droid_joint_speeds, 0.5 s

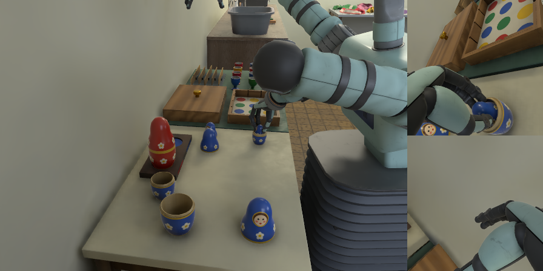R joints 137 78 -79 94 -119 110 -168, 533 -225 404, 0 0 -100, 100 0 0, 81, tips 13 -10 103, 18 89 104, 3 90 105. L joints 118 31 -96 127 65 -65 103, 361 -98 56, 5 0 -100, -57 82 -3, 16, tips 13 -25 104, 20 -53 105, 5 -54 105. Torso joints 152. Base. Camera 531 755 508, 1 -87 -49, -100 -1 -1

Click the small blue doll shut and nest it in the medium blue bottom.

[0.00, 0.00, 0.00, 0.00, 0.00, 0.00, 0.00, 0.00, 0.000, 0.000, 0.000, 0.000, 0.000, 0.000, 0.000, 0.000, 0.000, 0.00, 0.00, 0.00, 0.00, 0.00, 0.00, 0.00, 0.66, 0.000, 0.023, 0.003, 0.001, -0.017, 0.002, 0.000, -0.020, 0.002, 0.000, 0.000, 0.000, 0.000]
